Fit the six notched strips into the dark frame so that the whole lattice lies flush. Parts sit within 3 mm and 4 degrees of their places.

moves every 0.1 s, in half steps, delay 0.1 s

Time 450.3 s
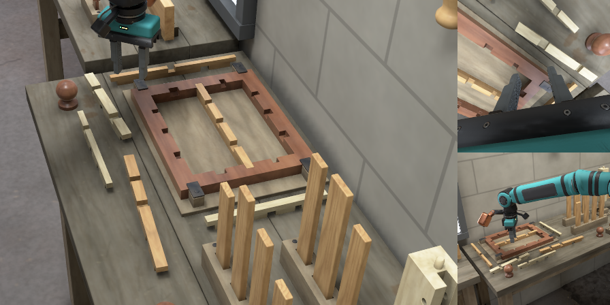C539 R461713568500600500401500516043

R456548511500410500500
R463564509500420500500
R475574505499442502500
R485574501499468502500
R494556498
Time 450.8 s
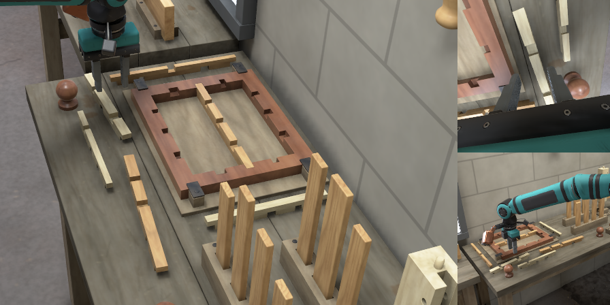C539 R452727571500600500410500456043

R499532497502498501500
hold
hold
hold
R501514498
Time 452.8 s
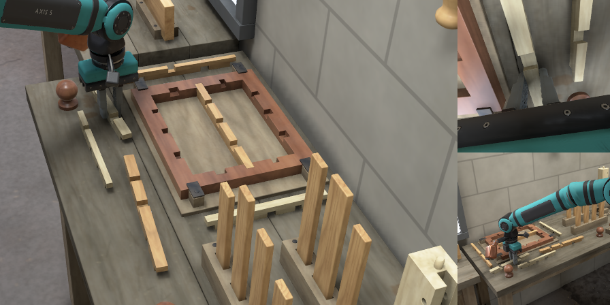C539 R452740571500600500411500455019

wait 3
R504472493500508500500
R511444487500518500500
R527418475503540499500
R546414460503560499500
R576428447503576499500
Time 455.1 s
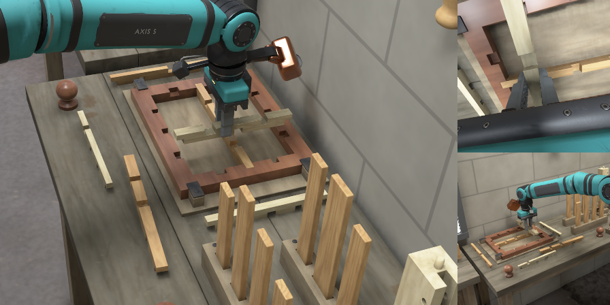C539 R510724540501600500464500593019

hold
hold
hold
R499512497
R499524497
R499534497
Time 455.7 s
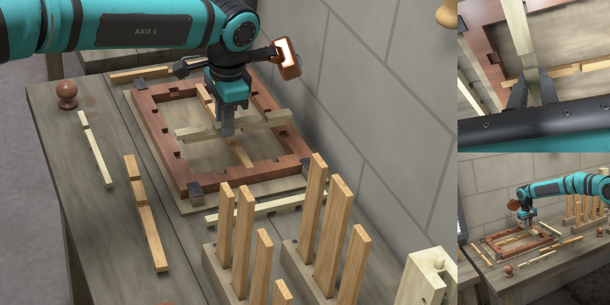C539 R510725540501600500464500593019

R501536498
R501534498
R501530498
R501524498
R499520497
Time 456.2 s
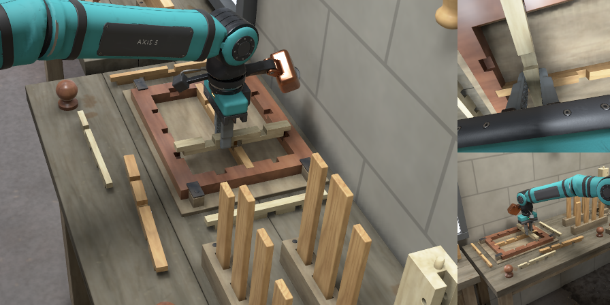C539 R510733540500600500464500593019

R499516497
R499516497
R501516498
R501516498
R501516498
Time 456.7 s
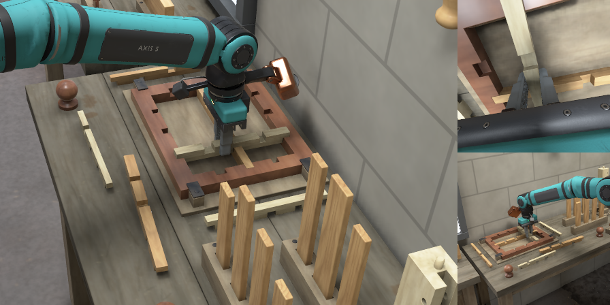C539 R510736540500600500464500593019

R499514497
hold
hold
hold
R501504498500500500514
hold
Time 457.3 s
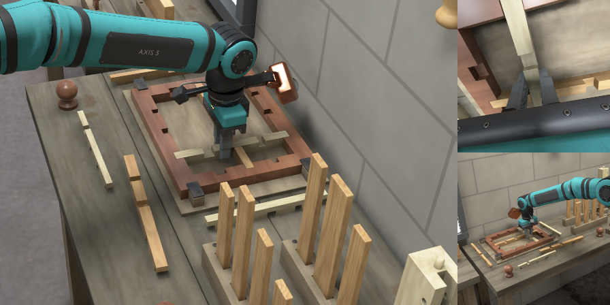C539 R510738540500600500464500593019

hold
hold
R499486496
R499464496
R498438493502498501500
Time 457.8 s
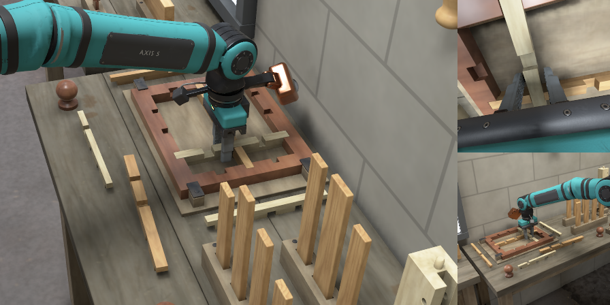C539 R510737540500600500464500593033

R493422489502490501500
R481418473500474500504
R465420451500450500500
R449428429500430500503
R439440415500418500500
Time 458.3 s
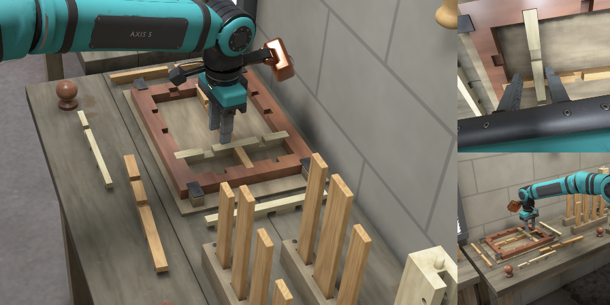C539 R506721535500600500447500585040

R433456407500414500500
R429472401499414502500
R424486396499416502500
R421496393499416502500
R423510395500416500503
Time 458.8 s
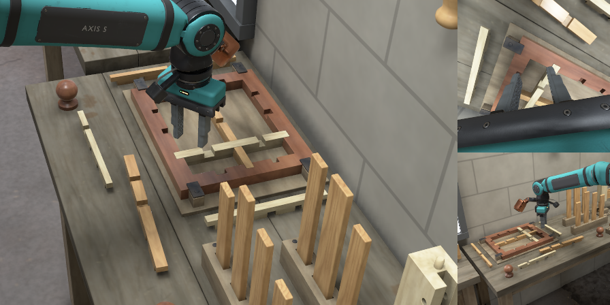C539 R490713512500600500405500530040

R428524399500414500500
R438546413499420502500
R453572432499434502500
R470584457499454502500
R485580476
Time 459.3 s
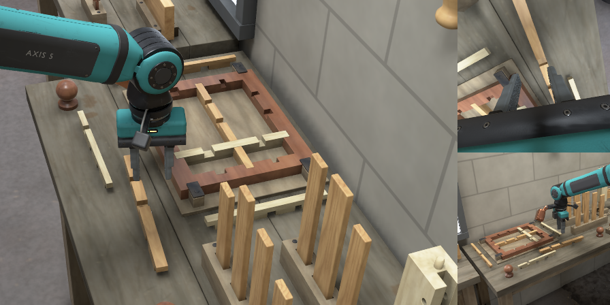C539 R477724495500600500403500476043

R495558490
hold
R501512498500500500500
hold
R499500497
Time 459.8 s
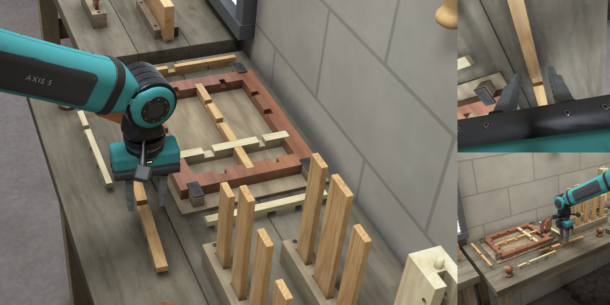C539 R477732494500600500404500472043

hold
hold
R501516498
R500530500
R500540500
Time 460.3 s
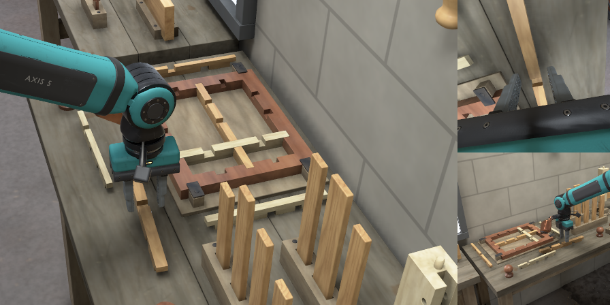C539 R477734494500600500404500472043

R498536499
R499530497
R501524498
hold
hold
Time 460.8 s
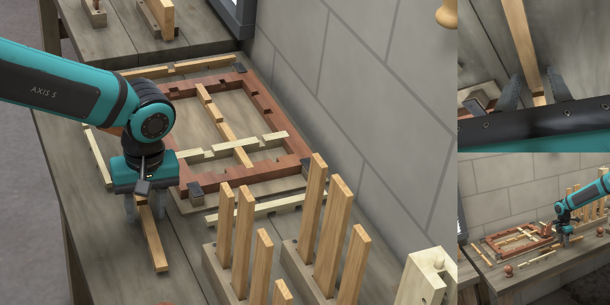C539 R477740494500600500404500472043

hold
R499500496500500500492
hold
hold
hold
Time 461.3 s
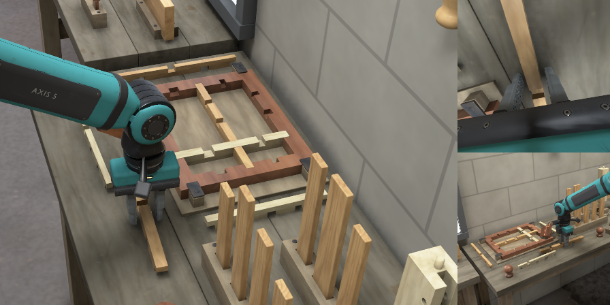C539 R476740494500600500404500472035

R501500498502500501465
hold
hold
hold
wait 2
R501478504500498500500
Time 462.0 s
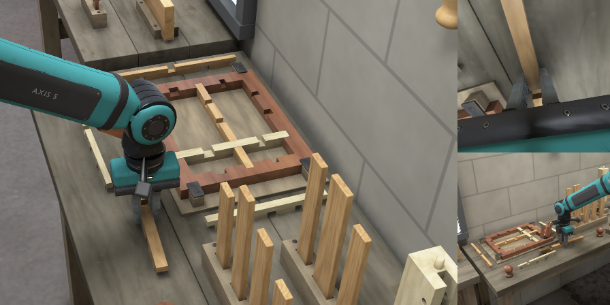C539 R477740494500600500404500472019

R504454514500496500500
R512428540500490500500
R522422568500488500500
R536432598
R544448617
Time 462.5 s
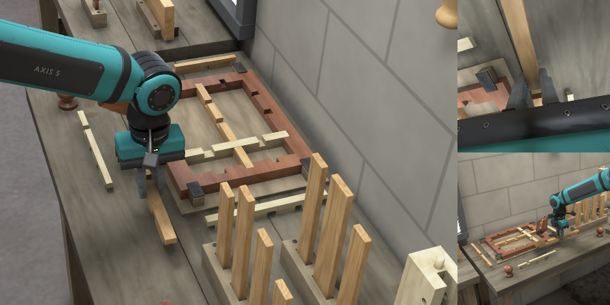C539 R480727504500600500406500466019

R551462628502502501500
R554472633502504501500
R556478632
R554482631
R551492622
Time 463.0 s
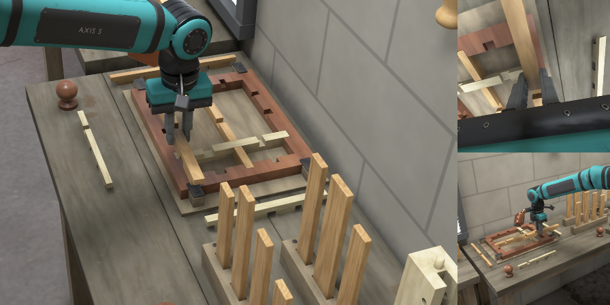C539 R491720533499600500405499468019

R545502609
R534516578503496499500
R521524551503490499500
R510520522
hold
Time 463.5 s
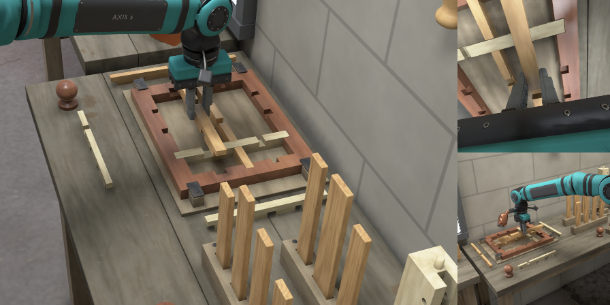C539 R498723550500600500407500464019

hold
R501500496
hold
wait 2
R499510497
R499522497
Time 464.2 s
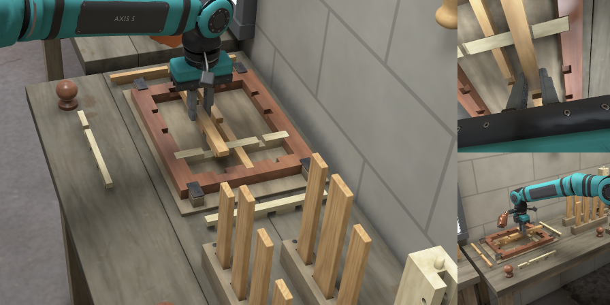C539 R498724550500600500407500464019

R499534497
R499536497
R499534497
R499530497
R499524497
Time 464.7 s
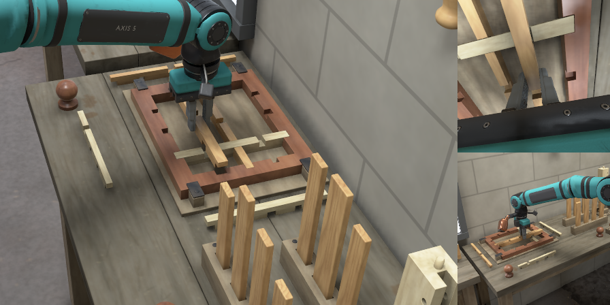C539 R498732550500600500407500464019

R499520497
R499518497
R501516498
R501516498
R501516498
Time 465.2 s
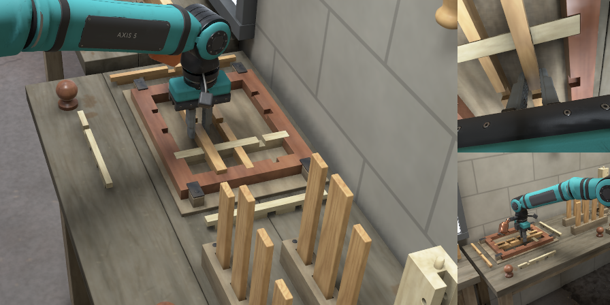C539 R498736550500600500407500464019

R499516497
R499514497
R499508497
hold
hold
R501506498500500500514
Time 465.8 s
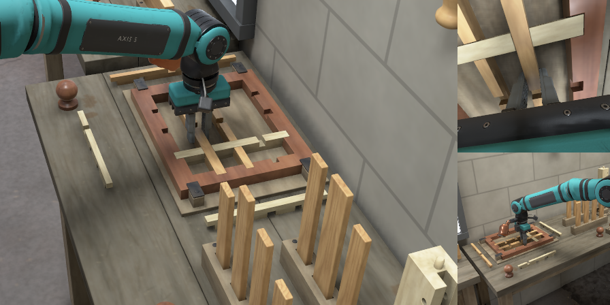C539 R498737550500600500407500464019

hold
hold
hold
R499484497
R499460497
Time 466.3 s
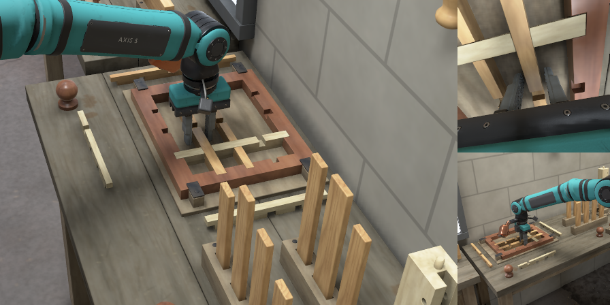C539 R498738550500600500407500464033

R495434496
R485418493
R457414484
R417418471
R378432461
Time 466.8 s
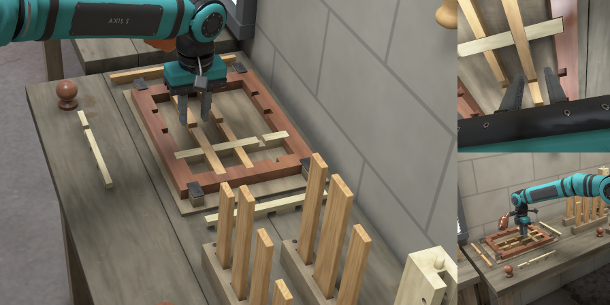C539 R489721548500600500407500464033

R353452453
R344474450
R342494449
R355524453499498502500
R384560462
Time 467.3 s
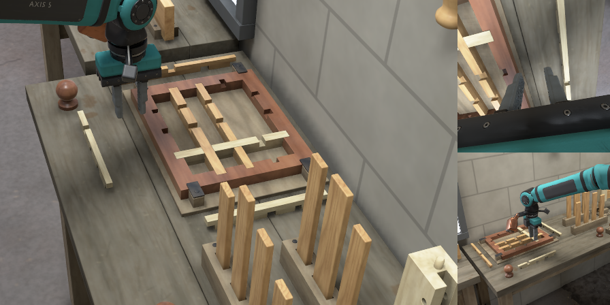C539 R456718537501600500407501463033

R423582473
R461584485
R485560493
R497534497
hold
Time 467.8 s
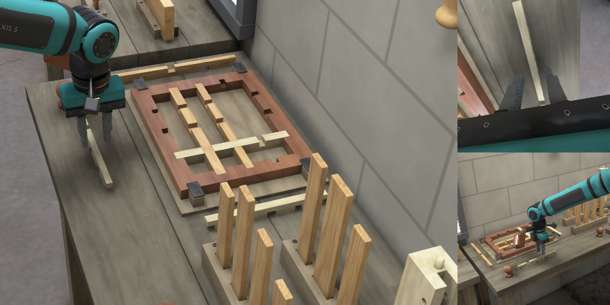C539 R449732535500600500407500463033

hold
hold
hold
R501520496
R501540496
R501550496
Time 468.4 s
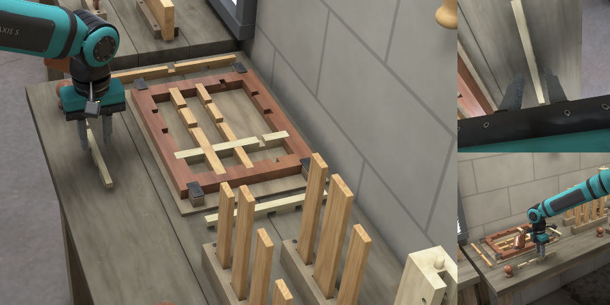C539 R449736535500600500407500463033

R501542498
R499524497
R499512497
hold
R501500498500500500494
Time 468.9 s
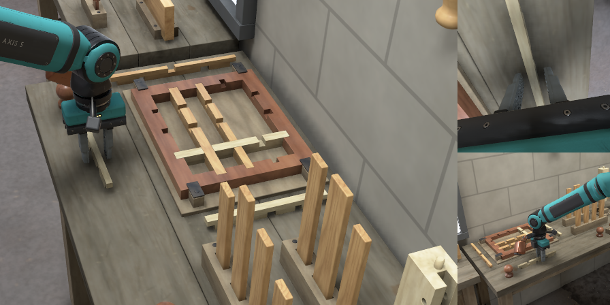C539 R449740535500600500407500463033

R501500498
hold
hold
R501500498502500501473
hold
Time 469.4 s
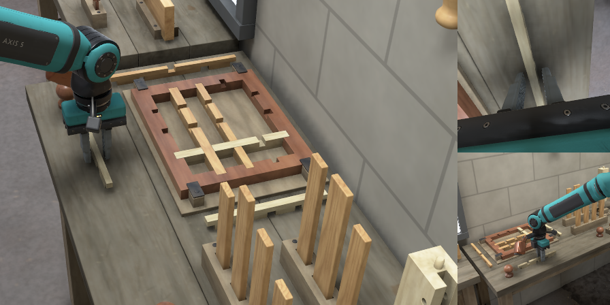C539 R449740535500600500407500463011

hold
hold
R499500497
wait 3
R504474501500508500500
R511448506500518500500
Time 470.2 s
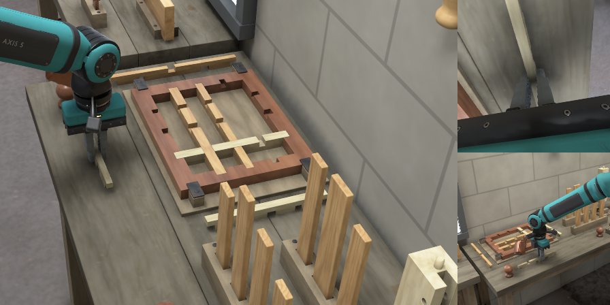C539 R450738535500600500406500465011

R524426518501540498500
R538424531501560498500
R558434548500576500500
R575446562500580500500
R588462573500582500500
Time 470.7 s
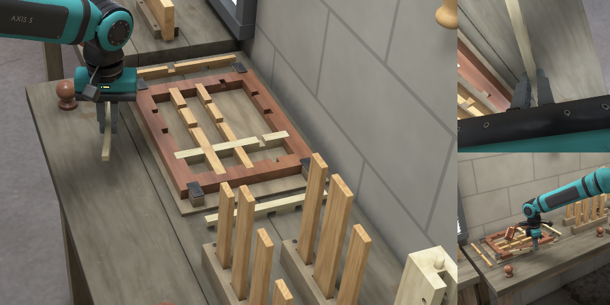C539 R461724545500600500401500513011

R595474577501580498500
R597482578501582498500
R599484578501582498500
R597488578501582498500
R597492578501580498500
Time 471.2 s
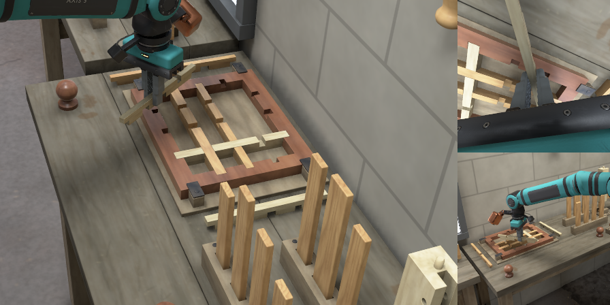C539 R479720560500600500423500564011

R592500572501576498500
R584508565501570498500
R564520548501554498500
R542526533500536500500
R520522515502518501500
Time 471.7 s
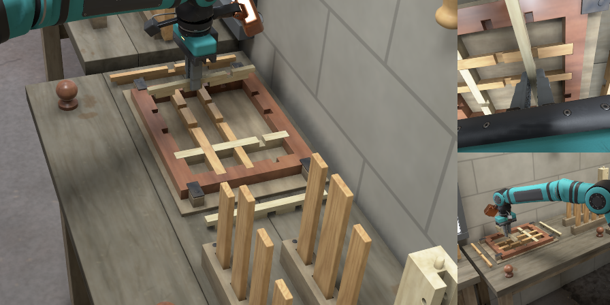C539 R496722574500600499461501592011

hold
hold
hold
R499512497
R499522497
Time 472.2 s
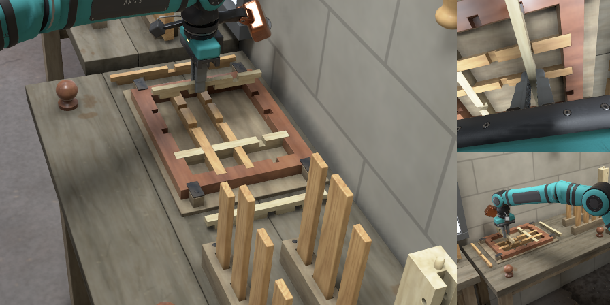C539 R497724575500600500464500593011

R499532497
R501534496
R501532496
R501530496
R499526497
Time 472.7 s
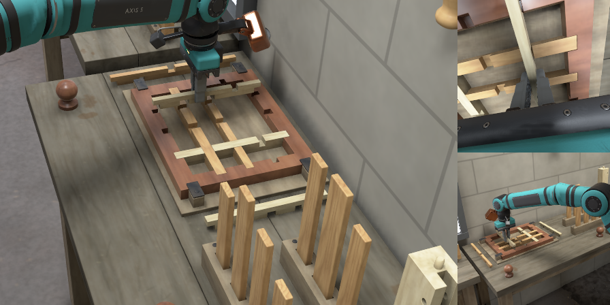C539 R497732575500600500464500593011

R499522497
R499516497
R501514498
R501514498
R501516498
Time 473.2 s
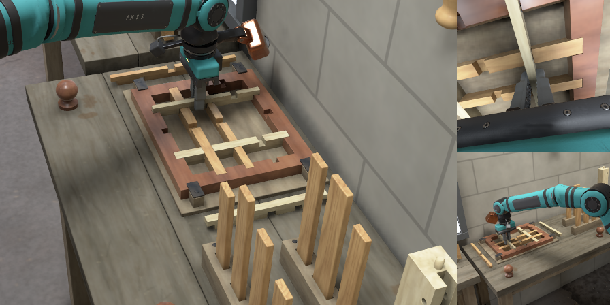C539 R497736575500600500464500593011

R499516497
R499514497
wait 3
R501504498500500500514
hold
hold
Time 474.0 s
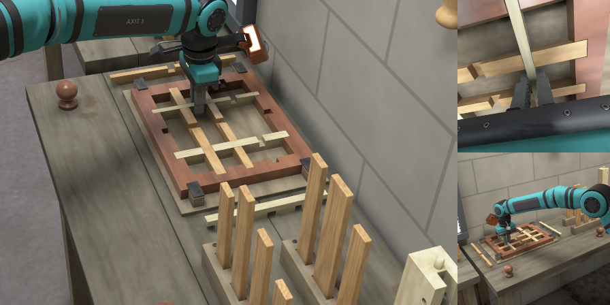C539 R497738575500600500464500593011

hold
hold
hold
R499484496
R499464497
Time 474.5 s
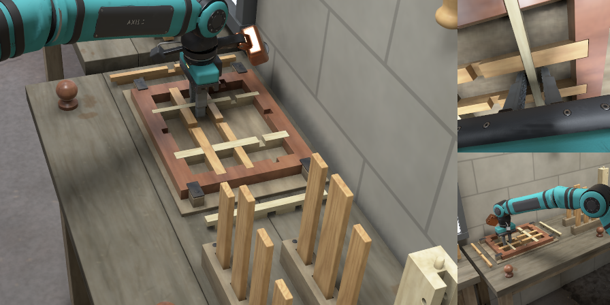C539 R497738575500600500464500593025

R498442499
R495430503
R482424515500500500503
R463420536
R440420563500500500503
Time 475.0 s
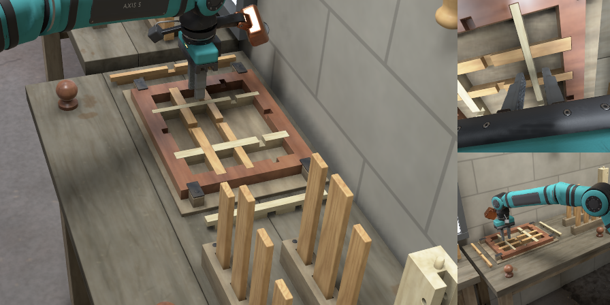C539 R494723577500600500464500593028

R422426584
R415440599500498500503
R416458610
R424490612
R436526607
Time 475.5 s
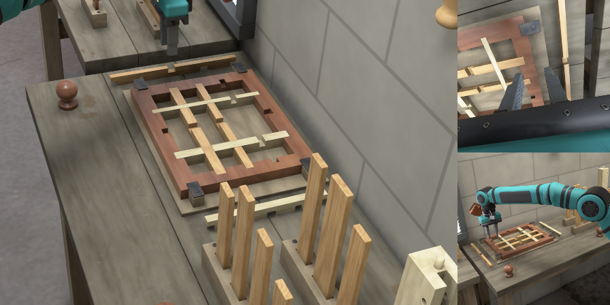C539 R477712599500600500463501593034

R463564587
R497590556
R519592525
R520578509
R510550501
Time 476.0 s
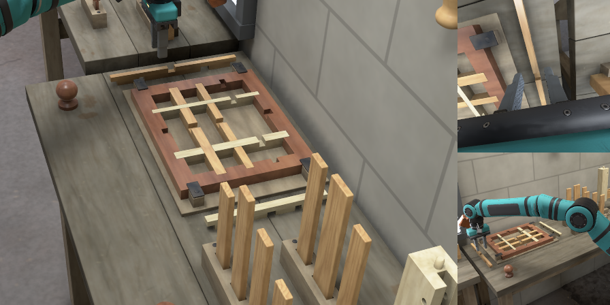C539 R475729611500600500463500593034

R503526499
hold
hold
hold
R501514496
R501528496
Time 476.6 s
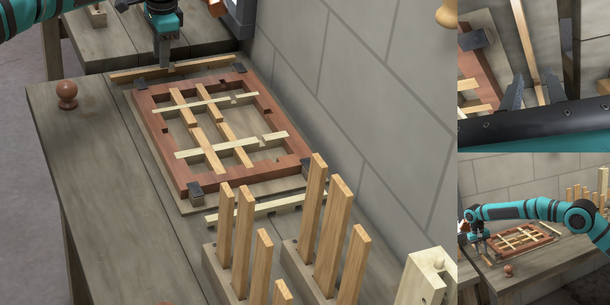C539 R475732612500600500463500593034

R499538496
R499536496
R499528496
R501522498
R499514497
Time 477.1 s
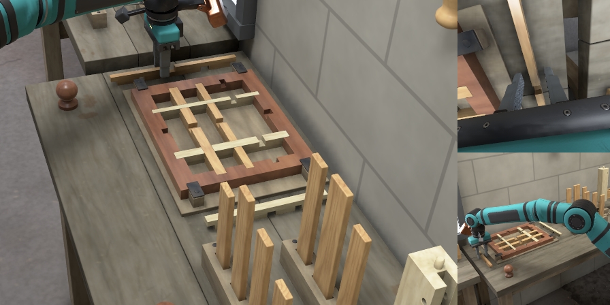C539 R476739611500600500463500593034

hold
hold
R501498498500500500493
hold
hold
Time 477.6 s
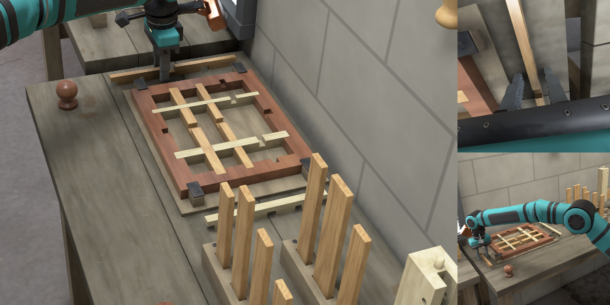C539 R476740611500600500463500593027

hold
R499498496502500501473
hold
hold
hold
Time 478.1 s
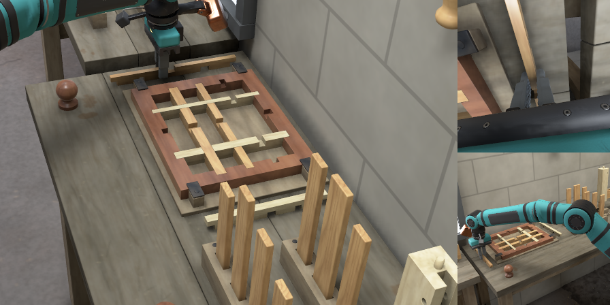C539 R476740611500600500463500593011

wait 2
R490474491501506498500
R480448483501514498500
R466430470501526496500
R455430458501536496500
R454436441499550496500
